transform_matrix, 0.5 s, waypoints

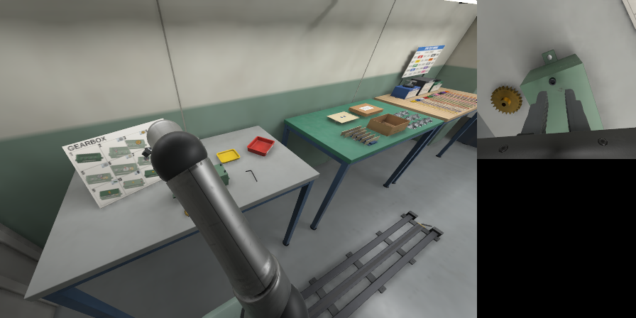R 621 120 115, 0 0 -100, 96 -27 0, 21. Base. Camera 10 112 650, 70 -35 -62, -45 -90 0
matrix: 0.273 0.962 -0.002 0.621 0.962 -0.273 -0.003 0.120 -0.003 -0.002 -1.000 0.115; gripper: 0.021
base: 0.000 0.000 0.000

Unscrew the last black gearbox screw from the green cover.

matrix: 0.896 0.445 0.002 0.620 0.445 -0.896 -0.005 0.134 0.000 0.005 -1.000 0.092
